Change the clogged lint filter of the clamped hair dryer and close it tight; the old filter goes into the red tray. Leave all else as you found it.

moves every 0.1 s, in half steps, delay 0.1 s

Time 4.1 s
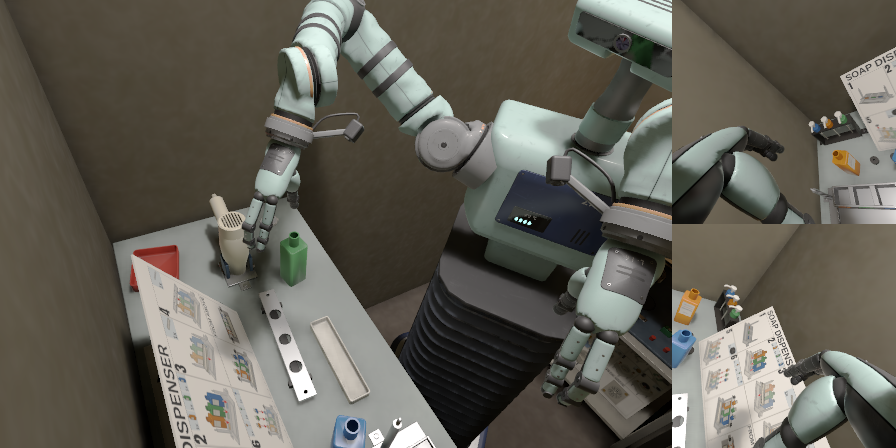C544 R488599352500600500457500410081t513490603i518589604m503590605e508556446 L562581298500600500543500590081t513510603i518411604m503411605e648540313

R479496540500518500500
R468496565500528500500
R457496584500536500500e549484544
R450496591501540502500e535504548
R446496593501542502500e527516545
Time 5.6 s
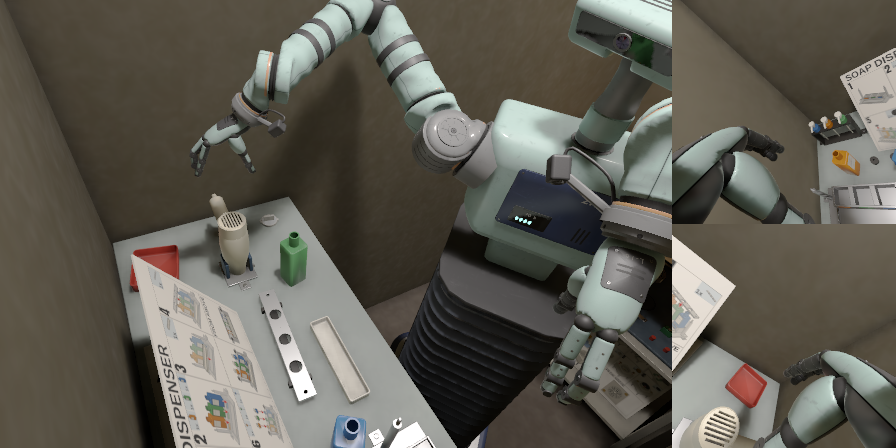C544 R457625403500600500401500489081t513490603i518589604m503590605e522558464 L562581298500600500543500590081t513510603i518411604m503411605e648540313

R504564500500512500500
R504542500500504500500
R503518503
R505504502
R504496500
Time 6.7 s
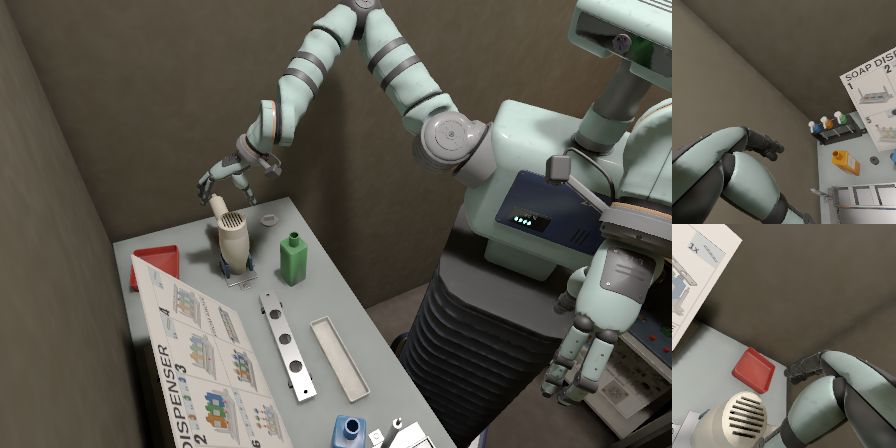C544 R458636403500600500400500495081t513490603i518589604m503590605e517559462 L562581298500600500543500590081t513510603i518411604m503411605e648541313

R504494500
hold
R503496501
R503500501500508500500t500505501i500495501m500495500
R504508500500524500500
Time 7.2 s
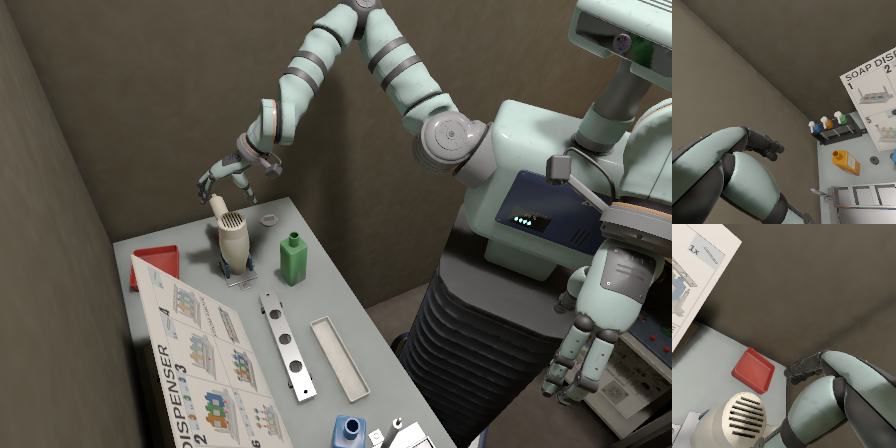C544 R458636403500600500400500497081t513490604i518588605m503589605e517559461 L562581298500600500543500590081t513510603i518411604m503411605e648541313

R504514500500540500500t500504501i500495501m500495500
R504516498500550500500t500505501m500499500
R504518498501554502500t500501500m500498500
R504520498501554502500m500499500
R504520498500554500500
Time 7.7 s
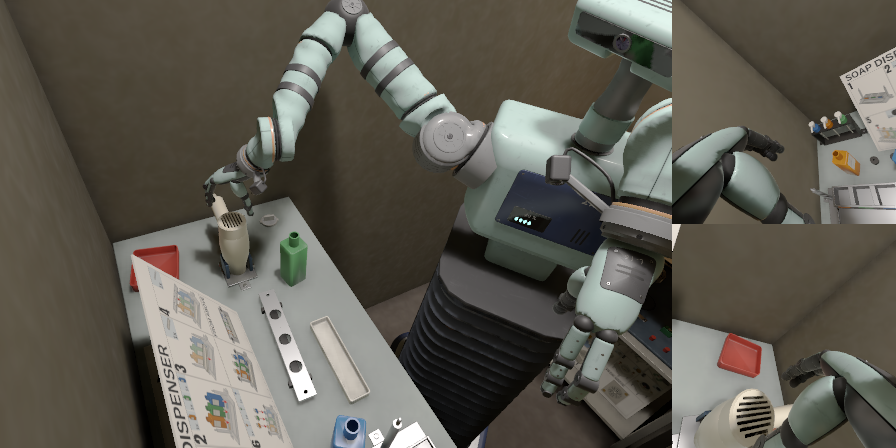C544 R458641403500600500407500537075t513496605i518583606m503584605e508562453 L562581298500600500543500590081t513510603i518411604m503411605e648541313

R504520498500554500500
R504522498500554500500
R504524498500556500500
R503518501503546501500
R502508504503528501500e485510476
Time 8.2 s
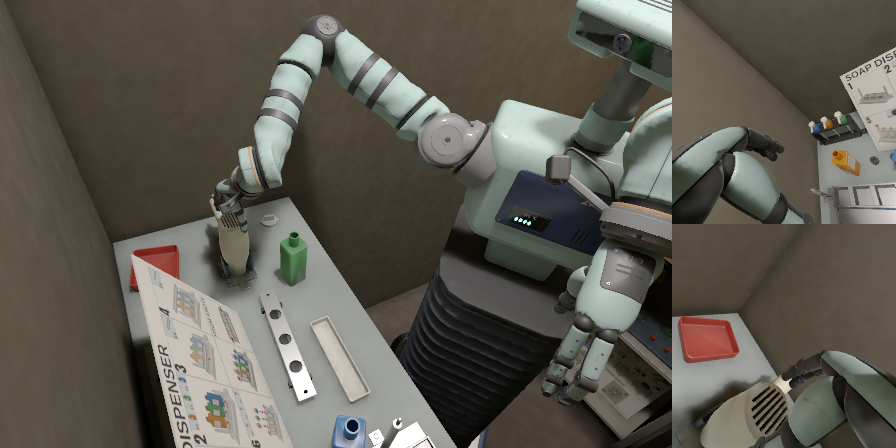C544 R458648402500600500440500580076t513495604i518583606m503584605e498571445 L562581298500600500543500590081t513510603i518411604m503411605e648540313

R502504504500516500500e498486477
R503502507498512501500e505470472
R504502500498508501500e506466460
R506504495500508500500e501476460
R505508496500510500500e498490468
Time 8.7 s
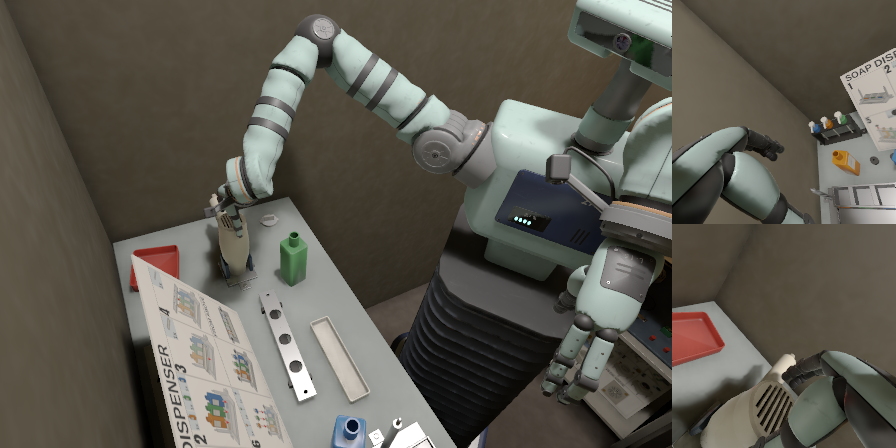C544 R458650402500600500450500587076t513495604i518583606m503584605e499564436 L562581298500600500543500590081t513510603i518411604m503411605e648540313

R502504499500508500500e500494480
hold
hold
hold
hold
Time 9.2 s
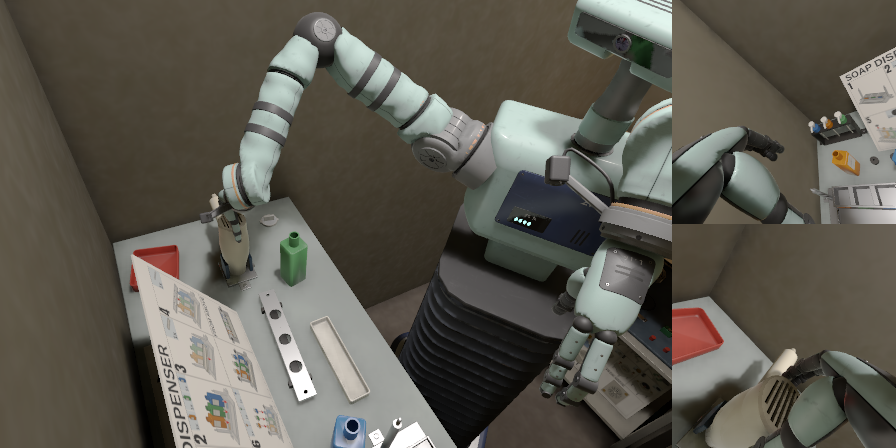C544 R458651402500600500453500588076t513495604i518583606m503584605e499563434 L562581298500600500543500590081t513510603i518411604m503411605e648540313

hold
hold
R505496502
hold
hold
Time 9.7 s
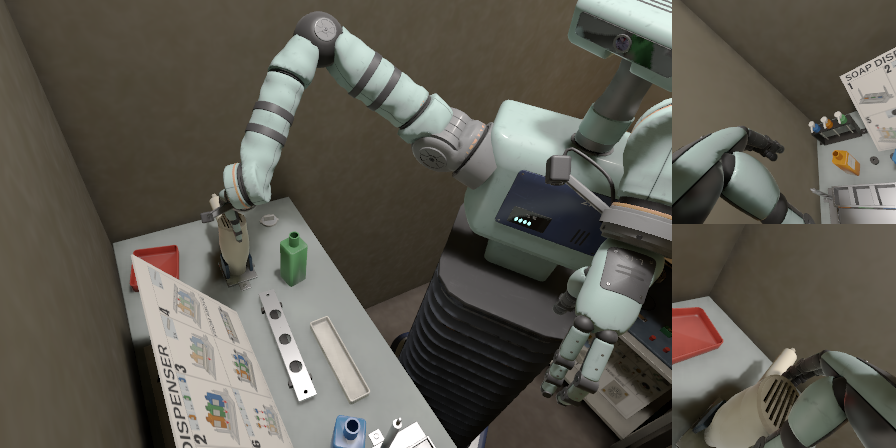C544 R458651402500600500453500588076t513495604i518583606m503584605e499563434 L562581298500600500543500590081t513510603i518411604m503411605e648540313

hold
R503496503500496500500t500506500i500495500m500494500
R503496503500494500500t500512500i500490500m500489500
R502496504500494500500t500512500i500489500m500488500
R501496502500494500500t500512500i500490500m500488500
R503496501500492500500t499500500i500490500m500489500
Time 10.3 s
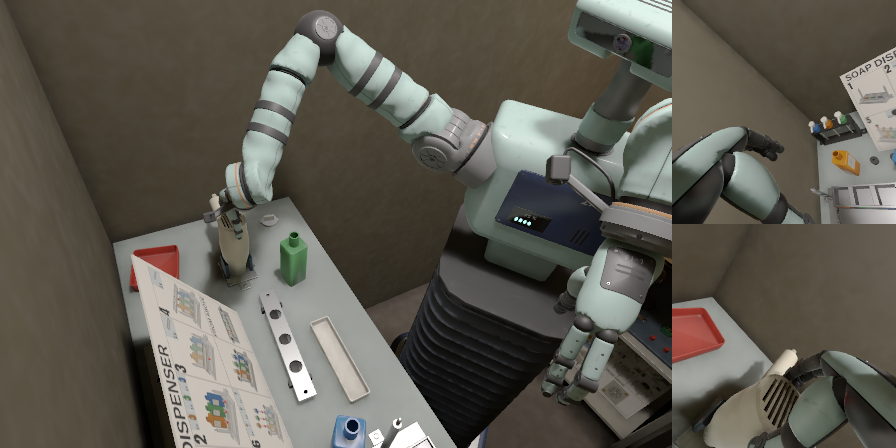C544 R458651402500600500449500586056t513505604i518573606m504573605e499562434 L562581298500600500543500590081t513510603i518411604m503411605e648540313

R503496503500490500500t500507500i500498500m500499500
R503496501500482500500t501520498i500491499m500497499
R504496498498474501500t501533494i500484498m500494498
R503496501498458501500t500534493i500481498m501492498
R501494502501440502500t499534492i500478497m501489498
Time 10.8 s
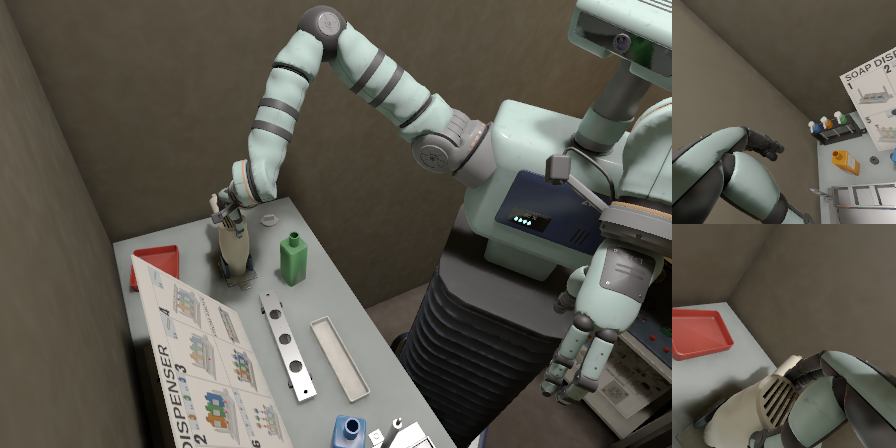C544 R458651402500600500435500576052t516507604i517573605m502571605e502559435 L562581298500600500543500590081t513510603i518411604m503411605e648540313

R499494503501418502500t498533493
R499496503500400500500
R501494502500392500500t498534492
R501494502500392500500
R503496501500392500500
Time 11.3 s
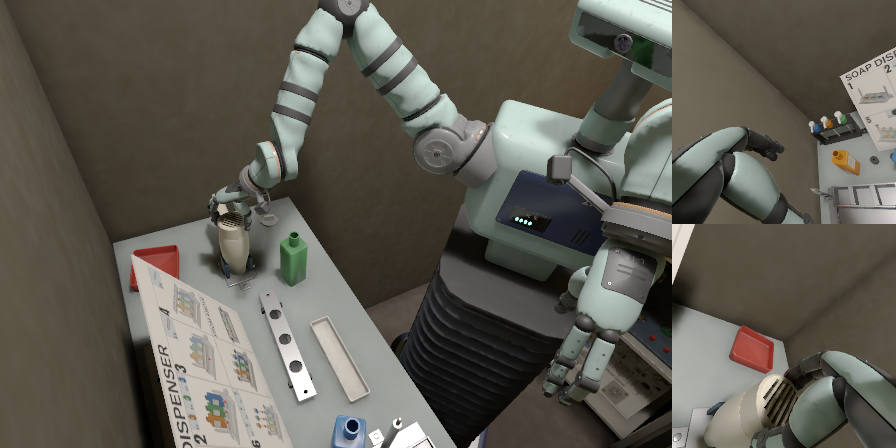C544 R458651402500600500400500491052t512507605i518572605m503571605e511550441 L562581298500600500543500590081t513510603i518411604m503411605e647540313

R503496501500392500500
R503496503500392500500
R503496503500392500500t504534493m501488498
R503496503500392500500
R503496503500392500500
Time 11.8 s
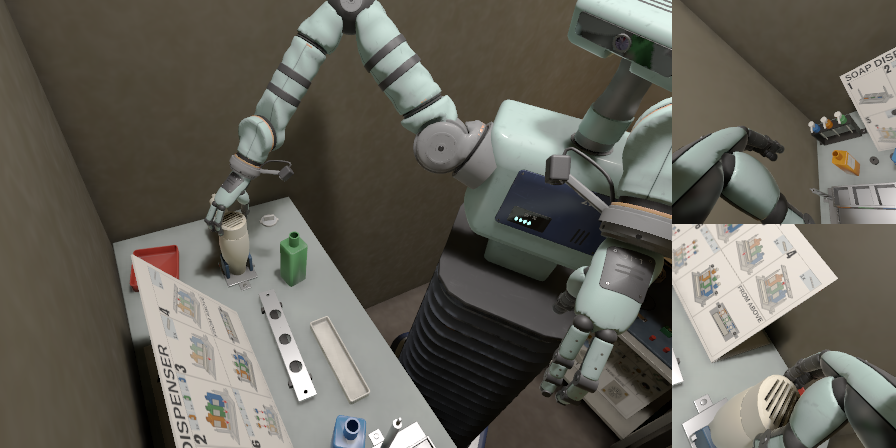C544 R458651402500600500447500415052t511508605i518572605m503572605e511555450 L562581298500600500543500590081t513510603i518411604m503411605e648541313

R503496501500392500500
R503496501500394500500
R503496503499394498500
R503496503499402498500t505533493
R503496503500440500500
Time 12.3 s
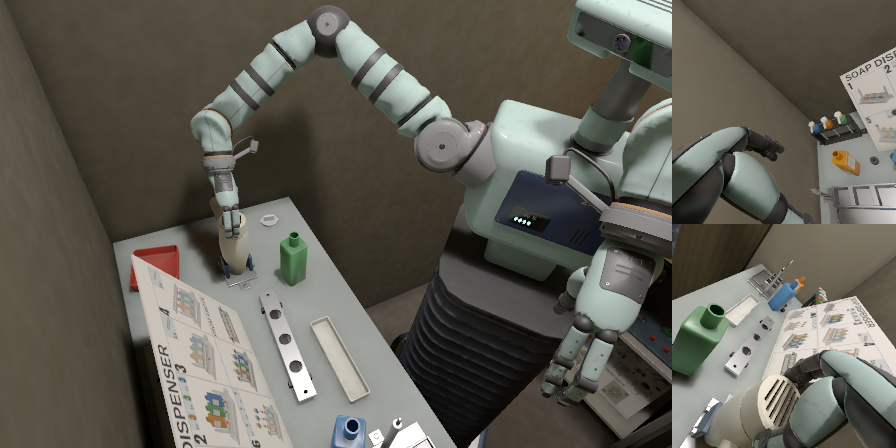C544 R458651402500600500552500415052t511508605i518572605m504572605e500569447 L562581298500600500543500590081t513510603i518411604m503411605e648540313

hold
R506496504502498499500
hold
hold
R503496503500500500500
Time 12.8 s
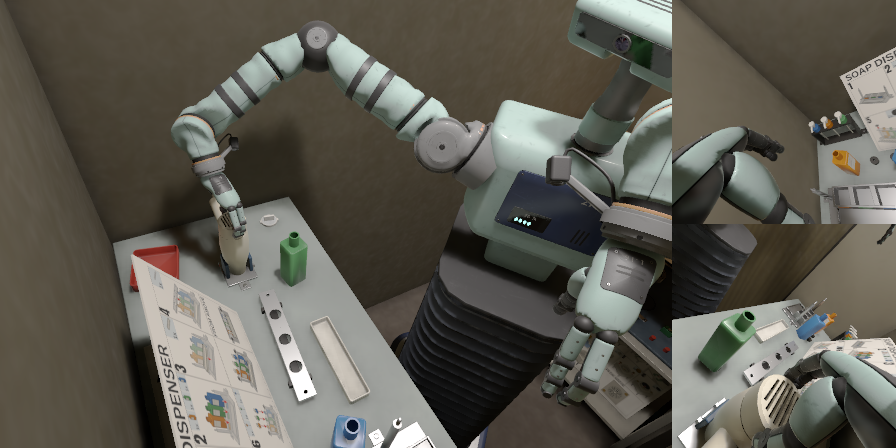C544 R458651402500600500560500420052t512508605i518572605m503572605e499570446 L562581298500600500543500590081t513510603i518411604m503411605e648540313

hold
hold
hold
R505496502500504500500t504528495i499481498m500489498
Rt502512499i500492500m500495499
R505496502500506500500t500499500i500501500m500501500
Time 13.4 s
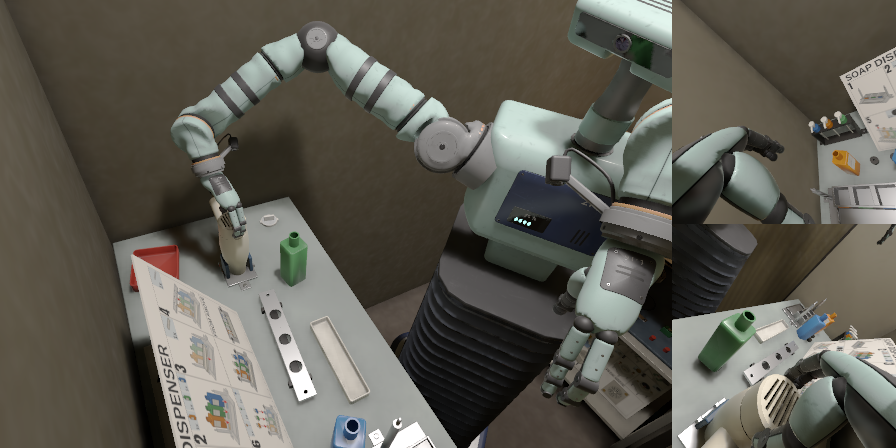C544 R458651402500600500560500420052t512507605i518572605m503572605e499570446 L562581298500600500543500590081t513510603i518411604m503411605e648540313

R505496502500510500500i500501500
R505496502500518500500t500499500i500502500m500502500
R503498503500530500500t501498500i500502500m500502500
R503496501498560501500t501496500i500504500m500504500
R504496500498588501500t501492500i500507500m500507500
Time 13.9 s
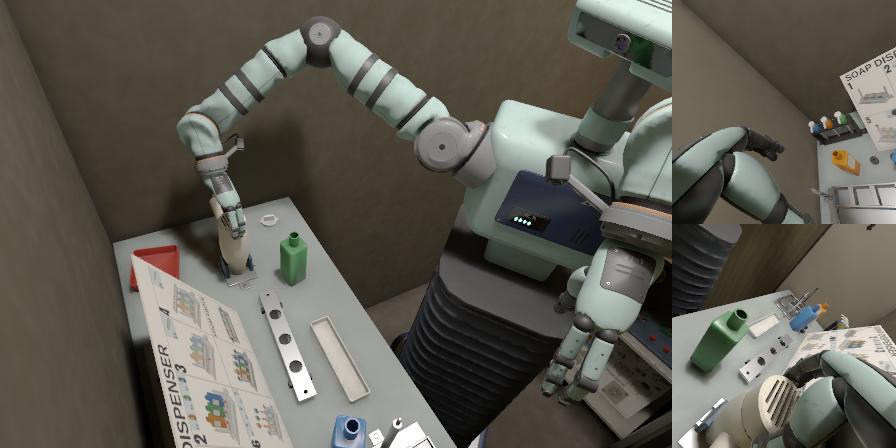C544 R458651402500600500543500410058t511505605i518576605m503575605e502566448 L562581298500600500543500590081t513510603i518411604m503411605e648540313

R504496500500602500500t501495500i500505500m500505500
R503494501500604500500t501498500i500501500m500501500
R503494501500604500500i500497500m500498500
R503496501500606500500
R503496501499606503500t500501500
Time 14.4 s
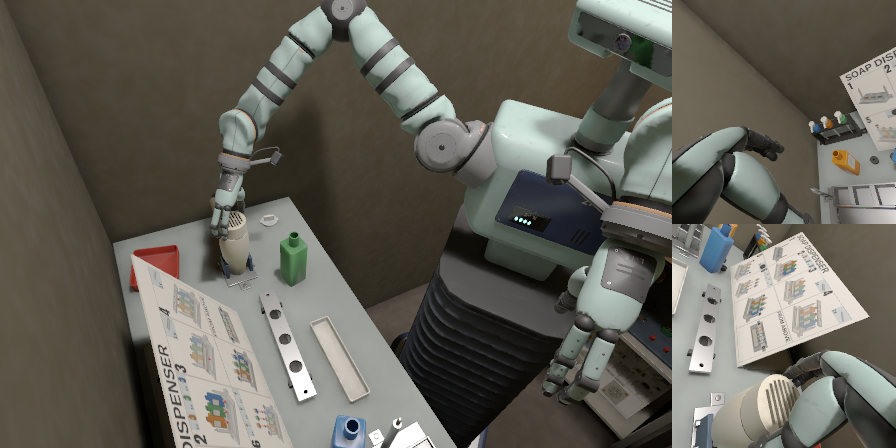C544 R458651402501600500451501413067t513499605i518579606m503579605e512553449 L562581298500600500543500590081t513510603i518411604m503411605e648541313

R503496501499604503500
R503496501500604500500e497482464
R503496501500604500500
R504496500501604502500
R505498502503604501500
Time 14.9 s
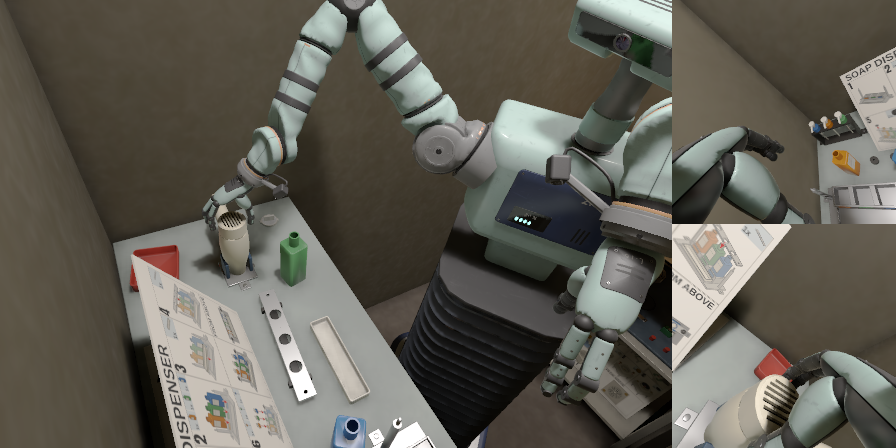C544 R458651402500600499400500502065t513500605i518578606m503578605e510551441 L562581298500600500543500590081t513510603i518411604m503411605e648540313

R505498502502604499500
R504496500500600500500e458546480
R504496500500580500500
R505496502502560499500
R505496502502552499500
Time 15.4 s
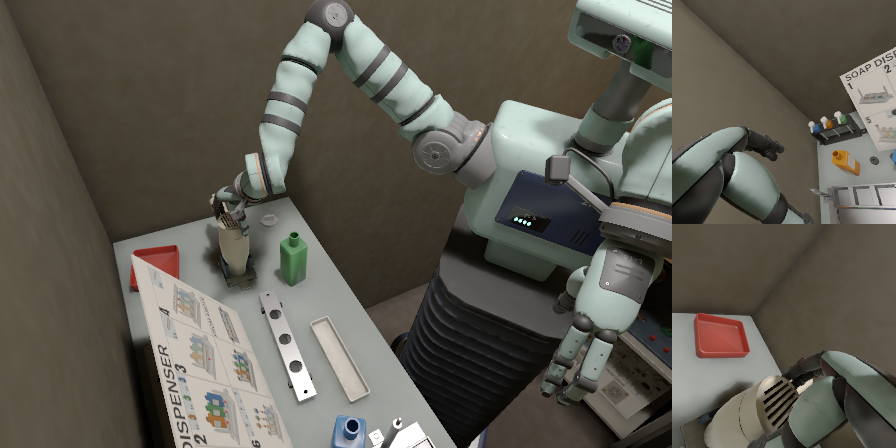C544 R458651402500600499430500571065t513500605i518578606m503578605e501561437 L562581298500600500543500590081t513510603i518411604m503411605e648541313

R503496503500548500500e480526485
R503496501500532500500e492504477
R504496500
hold
hold
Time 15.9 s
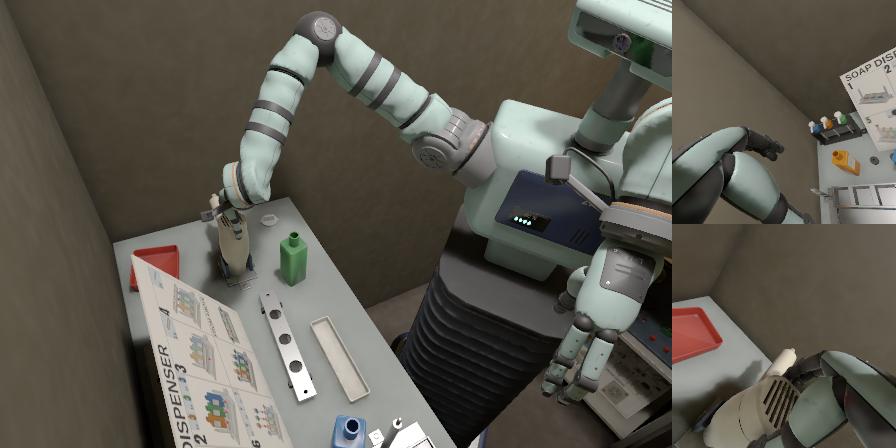C544 R458651402500600500453500588065t513500605i518578606m503578605e499563434 L562581298500600500543500590081t513510603i518411604m503411605e648540313

R503496503500496500500t500501500i500499500m500499500
R503496503500492500500t500507500i500494500m500493500
R503496501500490500500t500511500i500489500m500489500
R503496501499490503500t500507500i500496500m500498500
R503496501499480503500t501517499i500490500m500497499
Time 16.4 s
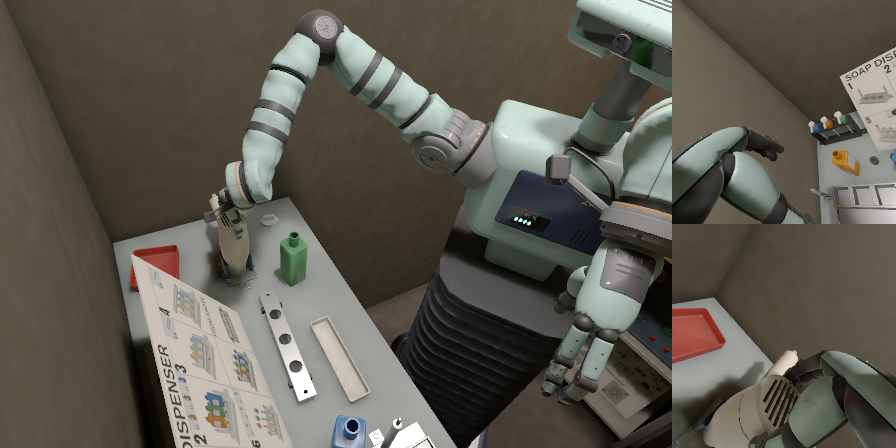C544 R458651402500600500448500585055t513505605i518573606m503572606e500562435 L562581298500600500543500590081t513510603i518411604m503411605e648540313

R503496501500464500500t502529496i499483499m500493499
R501496502500436500500t502531495i499481498m500491498
R501496502500412500500t502532493i499478497m501488498
R502496504500402500500m501489498
R502496504500398500500t503532493
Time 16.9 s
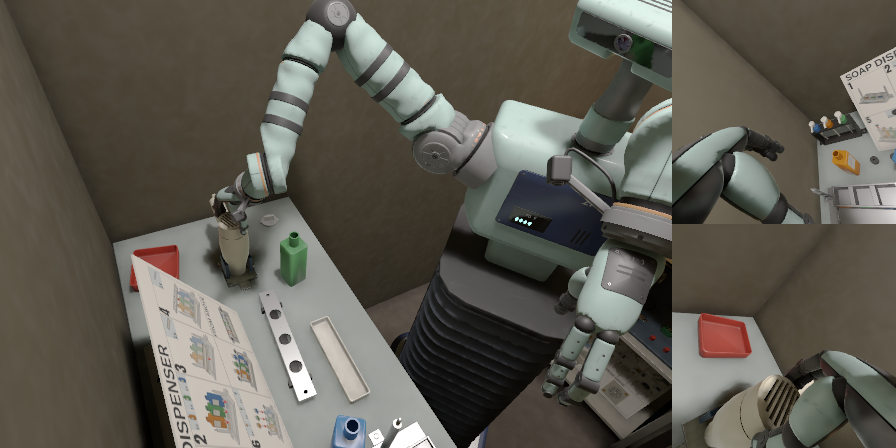C544 R458651402500600500407500536052t512507605i517572606m503571605e507553438 L562581298500600500543500590081t513510603i518411604m503411605e648540313

R503494501500398500500
R503494501500398500500
R503494501500398500500
R503494501498398501500
R503496501498400501500
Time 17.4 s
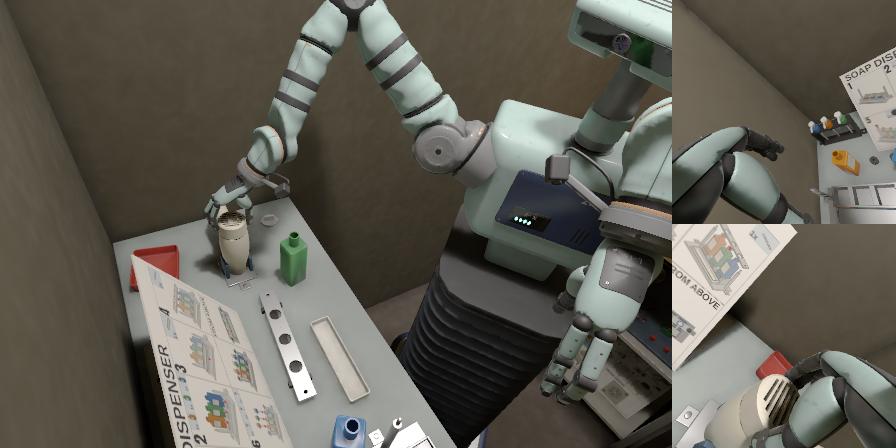C544 R458651402500600500413500451052t513507605i517572606m503571605e513551447 L562581298500600500543500590081t513510603i518411604m503411605e648541313

R503496501500400500500t501530494i500480497m501490498
R503494501500400500500
R504496500500398500500t501529495i500481498m501491499
R504496500500398500500t501528495
R504496500500400500500
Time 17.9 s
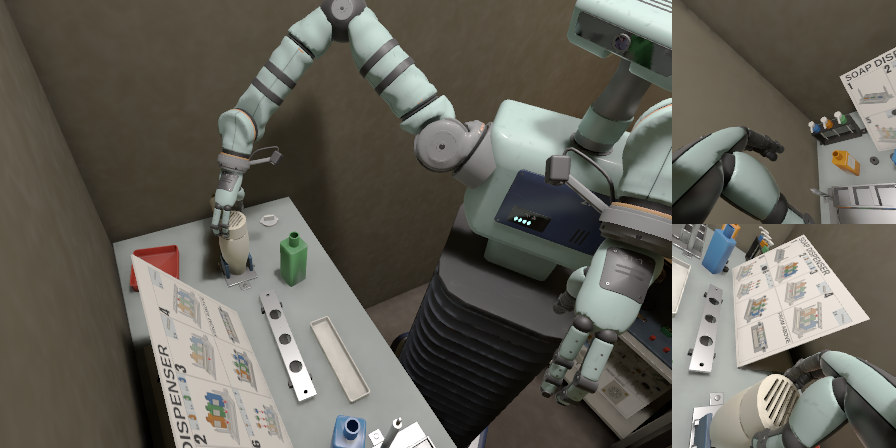C544 R458651402500600500491500400052t512507605i518572606m503572605e506560449 L562581298500600500543500590081t513510603i518411604m503411605e648540313

R504496500500400500500t502527495
R505496502500408500500
R503496503502444499500t503528495m500490498
R503496503502480499500
R505496502t503529494i499480497m500489498
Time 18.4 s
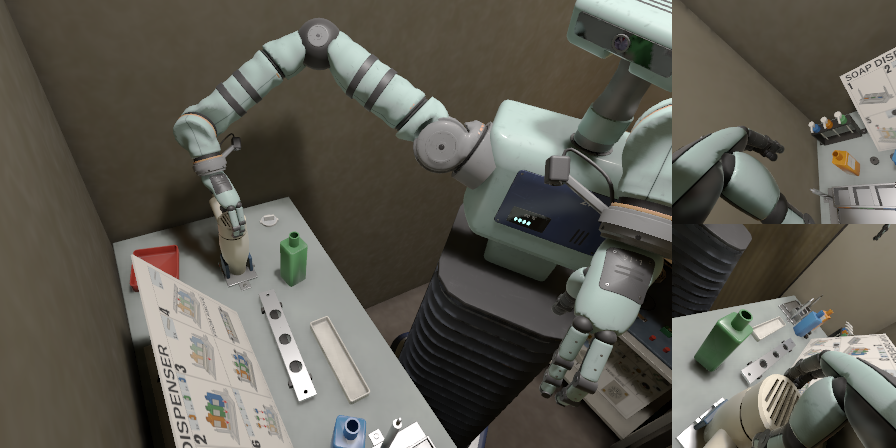C544 R458650402500600500560500420052t512507605i518572606m503572605e499570446 L562581298500600500543500590081t513510603i518411604m503411605e648540313

hold
Rt502523497i500484499m501492499
R503496503500502500500t501508500i500495500m500497500
R503496503500504500500t500499500i500501500m500501500
R505496502500506500500t500499500i500501500m500501500
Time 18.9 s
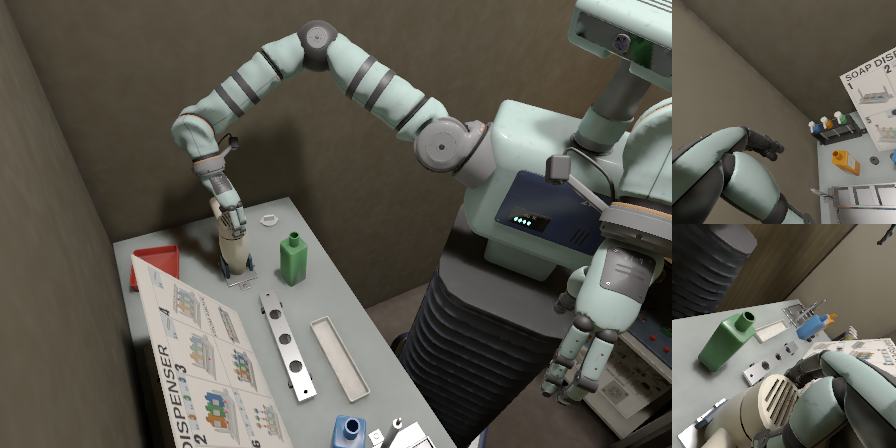C544 R458650402500600500560500420054t511507605i518573606m503573605e499570446 L562581298500600500543500590081t513510603i518411604m503411605e648540313

R505496502500510500500t500498500i500502500m500502500
R503496501500516500500t501498500i500502500m500502500
R503496501500528500500t501494500i500506500m500505500
R503496501498558501500t501494500i500506500m501506500
R504496500498588501500t501496500i500504500m501503500e537456523
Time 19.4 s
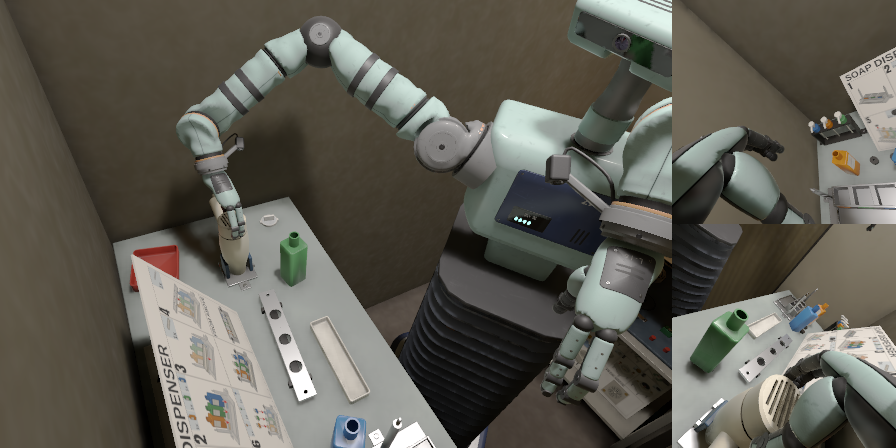C544 R458651402500600500536500407066t512501605i517579606m503578605e502565447 L562581298500600500543500590081t513510603i518411604m503411605e648540313

R504494500500602500500t501499500i500499500m501500500
R504494500500604500500
R503496503500604500500t500501500m500499500
R503496501498604501500t500501500
R503496501499606503500
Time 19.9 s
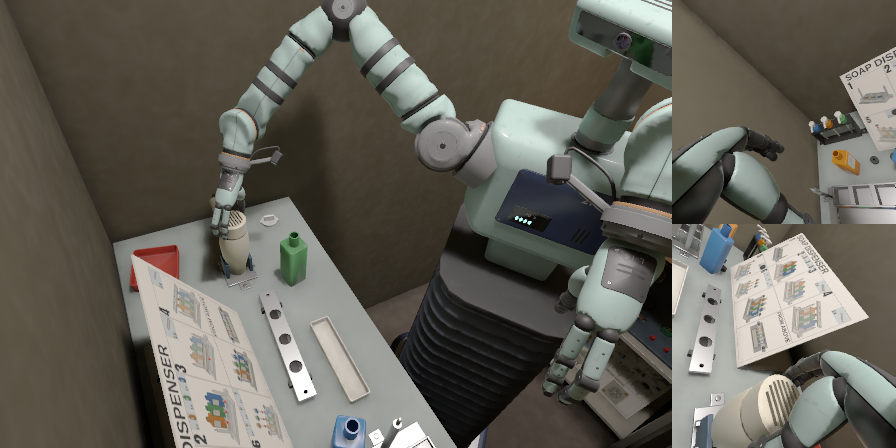C544 R458650402501600500451500413066t512500605i517579606m504579605e512554450 L562581298500600500543500590081t513510603i518411604m503411605e648540313

R503496501501604502500
R503496501500604500500e497476451
R502496499500604500500
R504496500501604502500
R505498502501604502500
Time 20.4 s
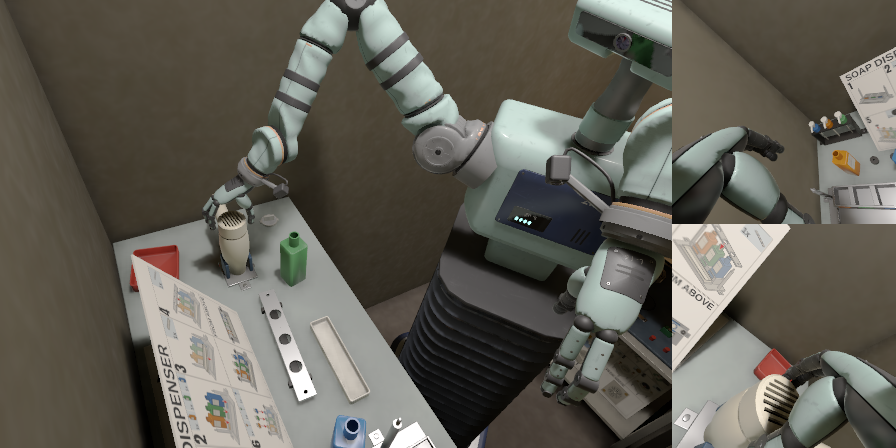C544 R458650402500600499400500503066t513500605i517579606m504578605e511549439 L562581298500600500543500590081t513510603i518411604m503411605e648540313

R505498502500604500500
R504496500500604500500e461540472
R504496500502604499500
R504496500501596497500
R504496500499560498500
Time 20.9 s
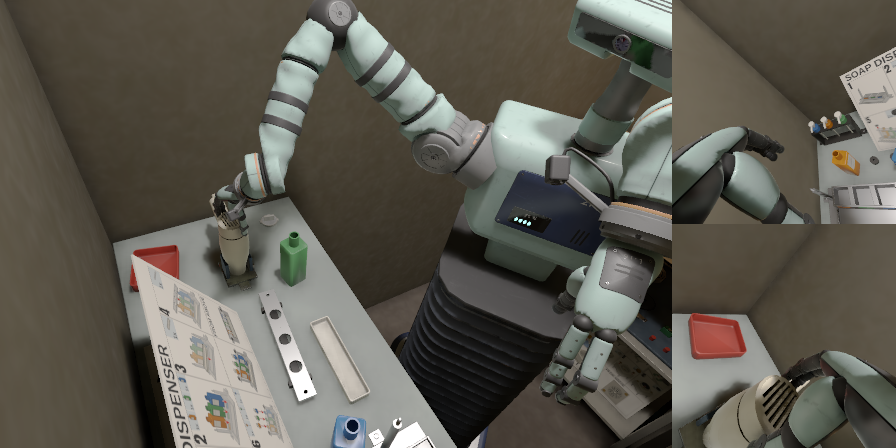C544 R458650402500600500445500584066t513500605i517579606m504578605e501559432 L562581298500600500543500590081t513510603i518411604m503411605e648541313

R504496500500520500500
hold
hold
R503496501500496500500t500502500i500499500m500497500
R503498501500492500500t500508500i500493500m500492500
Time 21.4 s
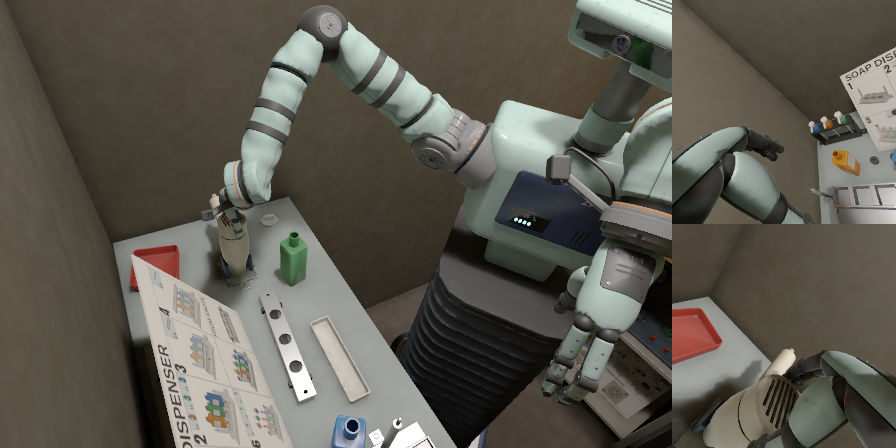C544 R458650402500600500453500588066t513500605i517579606m504578605e500560431 L562581298500600500543500590081t513510603i518411604m503411605e648541313

R503498501500492500500t500511500i500489500m500489500
R501496502500490500500i500490500m500495500
R503494501500478500500t501500500i500501500m500500499
R503494501499464503500t501512500i500495500m500497499
R501496502499438503500t501524497i500486499m500492498
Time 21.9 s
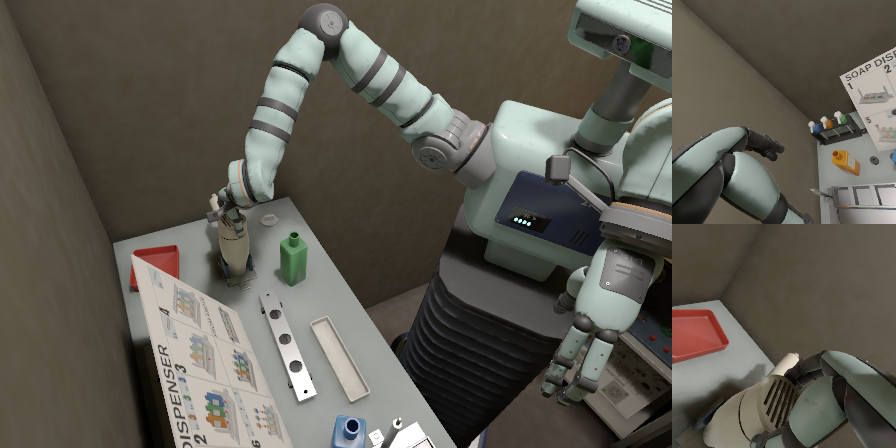C544 R458650402500600500440500580056t513505605i517574606m503572605e502558433 L562581298500600500543500590081t513510603i518411604m503411605e648541313

R501494502500412500500t501533494i500480498m500489499
R503494501500400500500
R503494503500398500500t502533493i499480497m501488498
R502494504500400500500
R501494502501400502500
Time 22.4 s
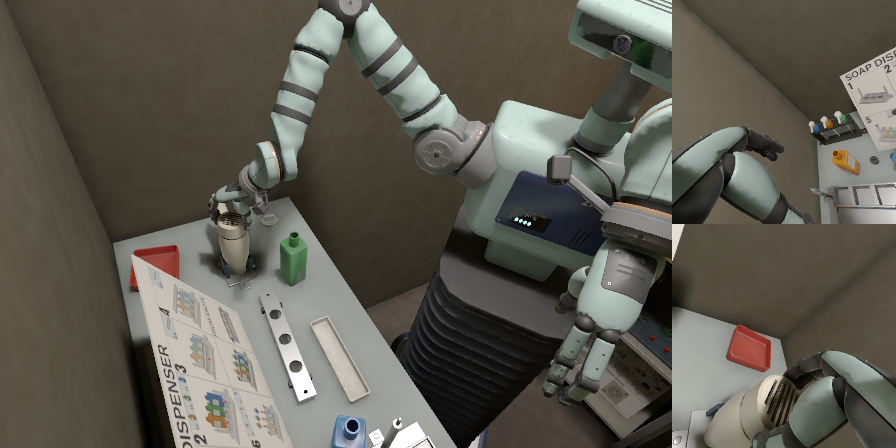C544 R458650402500600500400500507052t513507605i518572606m503571605e511549440 L562581298500600500543500590081t513510603i518411604m503411605e648541313

R503494501501398502500
R503494503500398500500
R503494503500400500500
R503494501500400500500
R503494501500398500500t502530494i499481498
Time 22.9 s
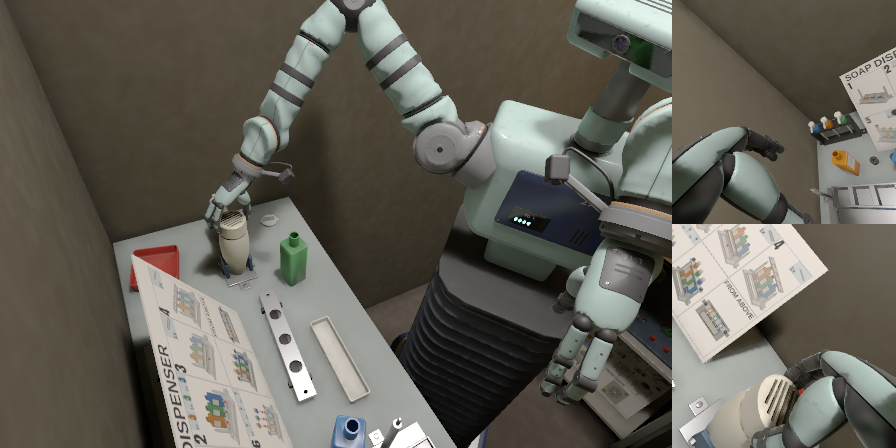C544 R458650402500600500437500423052t513507605i518572605m503572605e512553449 L562581298500600500543500590081t513510603i518411604m503411605e648541313

R503494501500398500500t502529494m501488498
R503494501500400500500t502528495i499482498m501489498
R503496501500400500500t501527495
R503496501500400500500
R503494503500408500500
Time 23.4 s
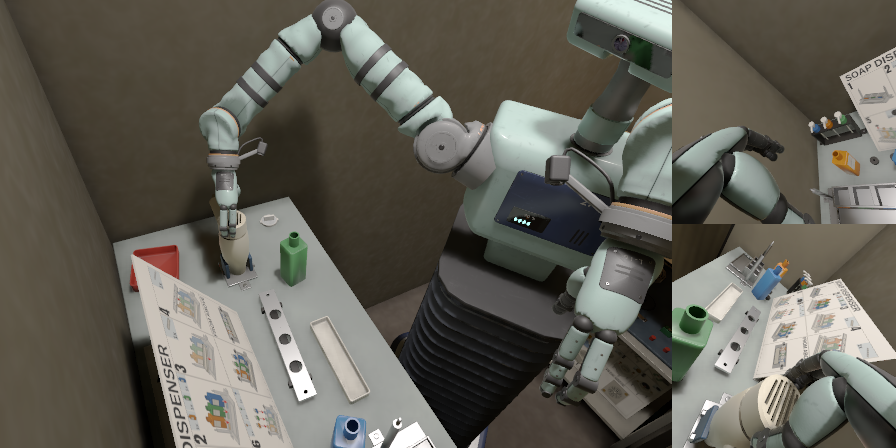C544 R458650402499600500528500404052t513507605i517572605m503572605e502565447 L562581298500600500543500590081t513510603i518411604m503411605e648541313

R503494503502444499500
R503496501502480499500
hold
hold
R503496503500502500500t501521497i500486499m501491499
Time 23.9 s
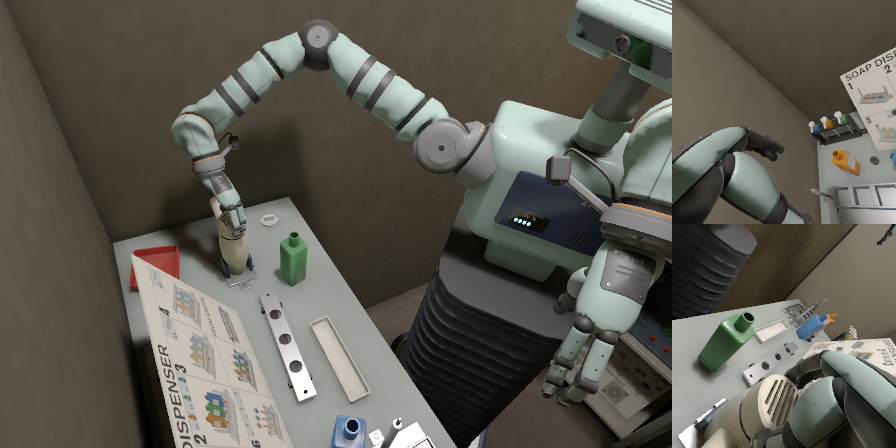C544 R458650402500600500560500420052t512507605i517572605m503572605e499570446 L562581298500600500543500590081t513510603i518411604m503411605e648541313

R503496501500504500500t500507500i500495500m500497500
R503496501500506500500t500499500i500501500m500501500
R503496503500508500500t500499500
R503496503500516500500t501499500i499502500m500502500
R503496501500530500500t501498500i499502500m500502500
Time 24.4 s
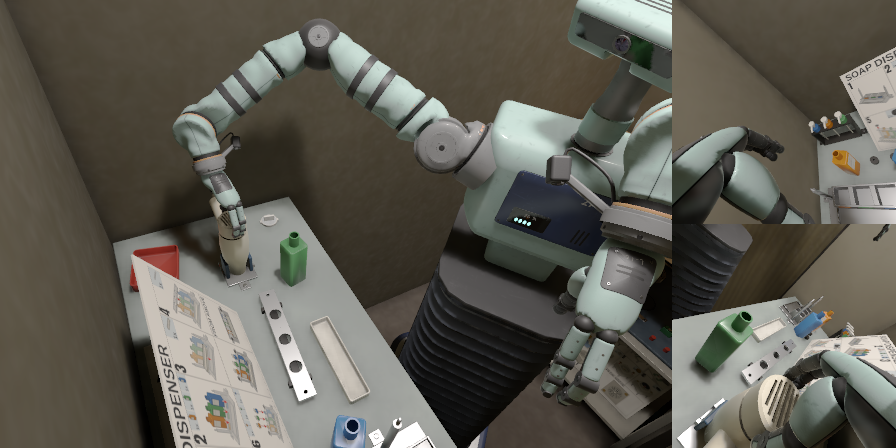C544 R458650402500600500555500417056t512505605i518574605m502574605e500569446 L562581298500600500543500590081t513510603i518411604m503411605e648541313

R503496501498558501500t501493500i500506500m500505500
R504496500498586501500i500507500m500506500e534458522
R504494500500598500500t500496500i501504500m501503500
R505494502500600500500i500499500
R503496503500600500500t500501500i500497500
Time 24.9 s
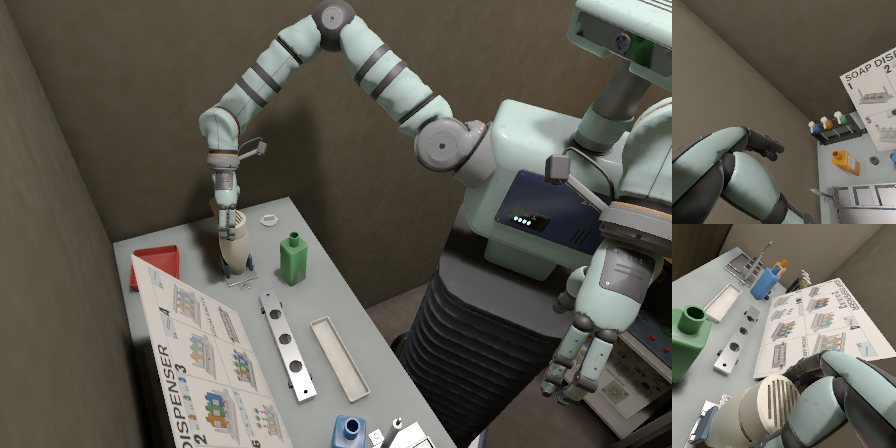C544 R458650402500600500490500401069t512499605i518581606m503579605e509558450 L562581298500600500543500590081t513510603i518411604m503411605e648540313

R503496501498602501500m500499500
R502496499498602501500
R503496501500600500500
R503496501501600502500
R504496500501602502500e492484449
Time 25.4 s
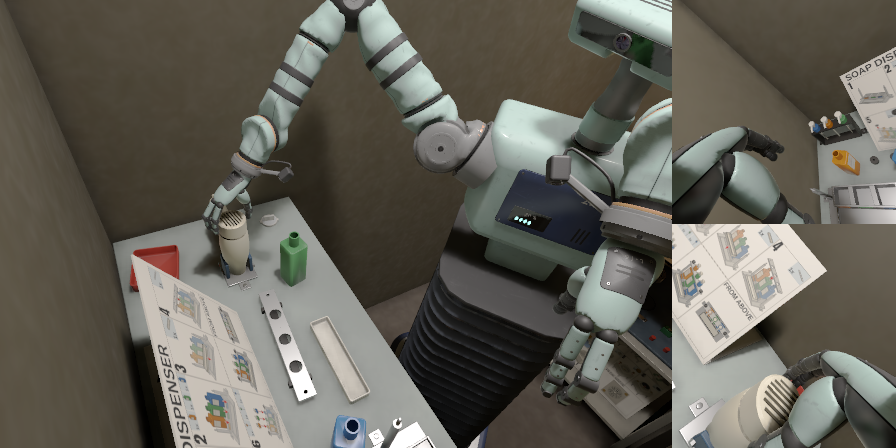C544 R458650402500600499413500451066t512500605i517578606m503578605e513549444 L562581298500600500543500590081t513510603i518411604m503411605e648540313

R504496500500602500500
R504498500500600500500
R503498501502600499500
R503496501502600499500
R504496500500600500500e464534464
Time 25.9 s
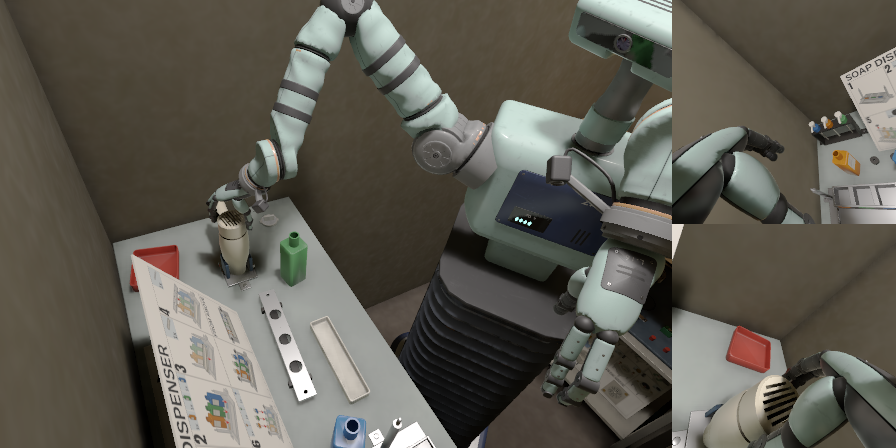C544 R458650402500600499410500543066t512500605i517578606m503578605e507552434 L562581298500600500543500590081t513510603i518411604m503411605e648540313

R504498500500594500500
R506498499500558500500
R504496500500520500500
hold
hold
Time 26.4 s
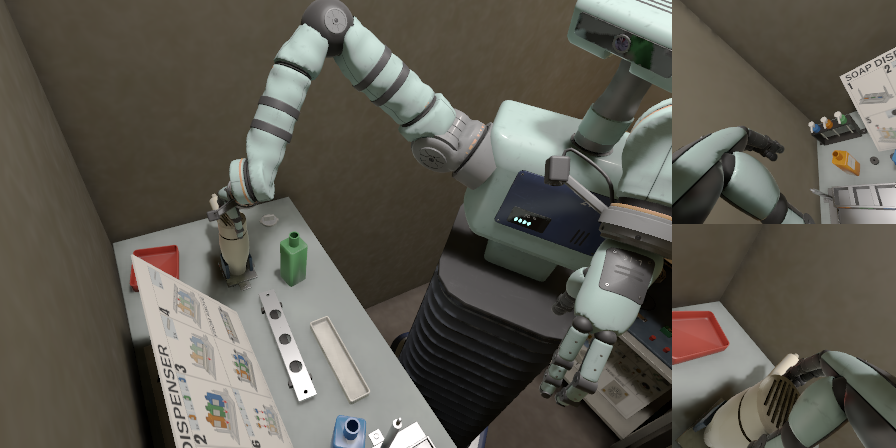C544 R458650402500600500446500584066t512500605i517578606m503578605e502556429 L562581298500600500543500590081t513510603i518411604m503411605e648540313

hold
R503496501
R503496501500498500500t500504500i500495500m500495500
R503496501500494500500t500510500i500490500m500489500
R503496501500492500500t500511500i500489500m500488500
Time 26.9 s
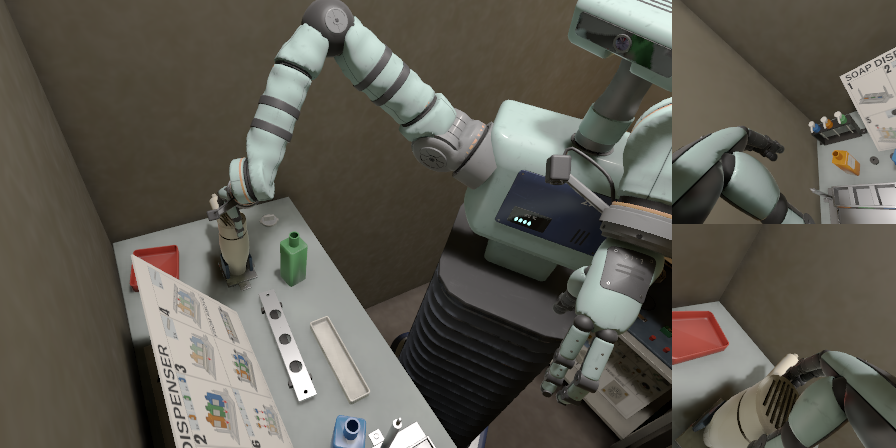C544 R458650402500600500444500583062t513502605i517576606m503576605e503556429 L562581298500600500543500590081t513510603i518411604m503411605e648540313

R503496501500492500500t500510500i500490500m500490500
R503496501500484500500t500509500i500495500m500499499
R504496500500472500500t501522498i500488499m501495499
R504496500500450500500t502533494i500481497m501492497
R503494501500422500500m501491498
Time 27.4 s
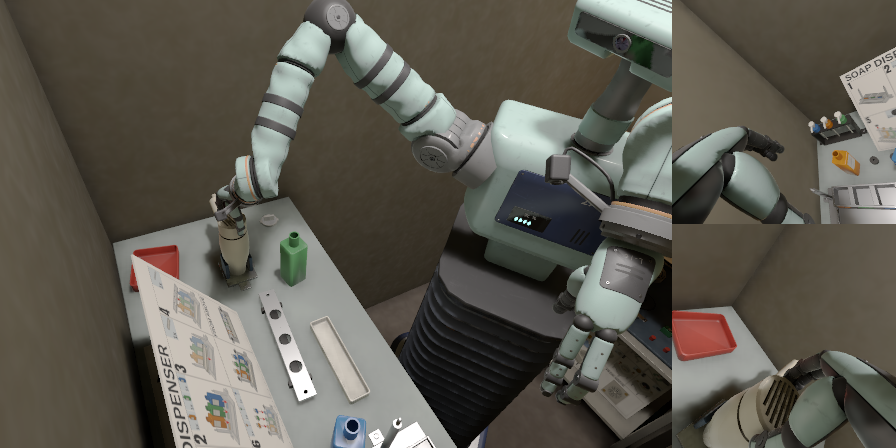C544 R458650402500600500430500571053t513506605i518572606m503571605e505554432 L562581298500600500543500590081t513510603i518411604m503411605e648540313

R501494502501404502500t502533493i499478496m500488497
R503494501499396503500m500488498
R503494501500396500500i499479497
R503494501500396500500
R503494501500396500500
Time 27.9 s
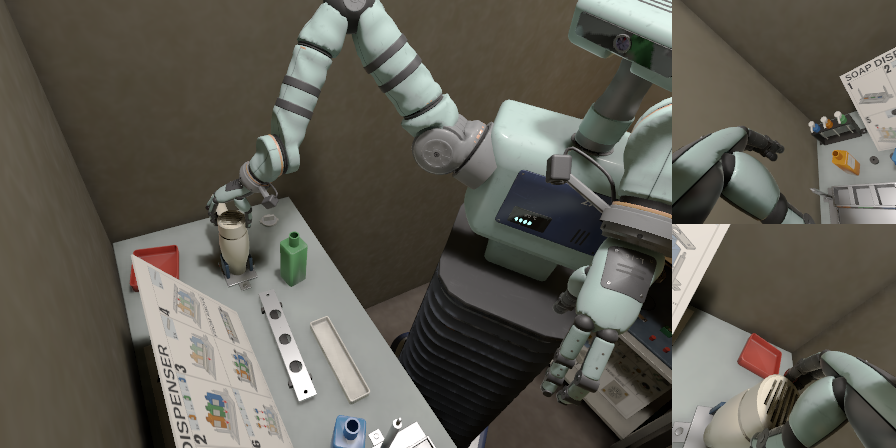C544 R458650402500600500403500477052t513507605i518571605m502571605e513548442 L562581298500600500543500590081t513510603i518411604m503411605e648541313

R503494501500396500500
R503494501498396501500
R503494503498396501500
R503494501500396500500
R503496501500396500500
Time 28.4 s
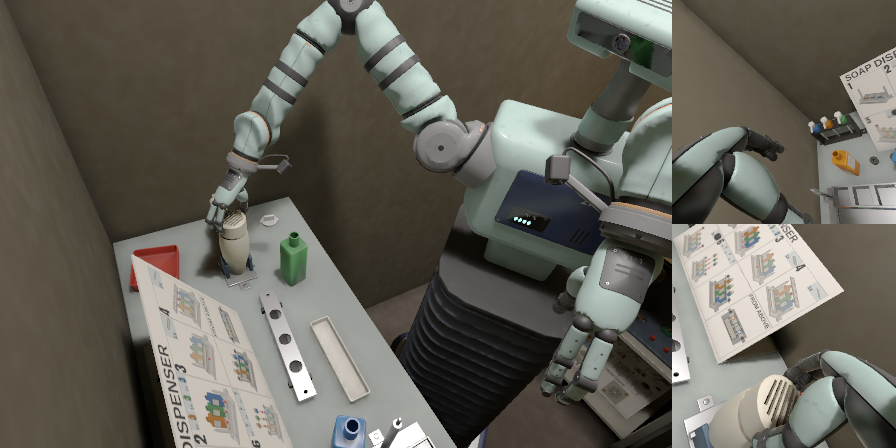C544 R458650402500600500467500406052t513507605i518572605m502571605e510556450 L562581298500600500543500590081t513510603i518411604m503411605e648541313

R503496501500396500500
R503494501500398500500
R503494503500414500500
R503492503500440500500
R503488503500462500500
